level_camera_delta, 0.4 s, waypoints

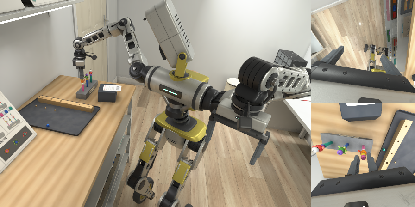R -403 597 1238, 0 100 0, 24 0 -97, 23. L 231 368 418, 0 100 0, -81 0 58, 110. Base. Camera 742, 5 52 85, 99 -10 0

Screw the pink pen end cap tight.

R500500500500501500486 L500500500 B500500500
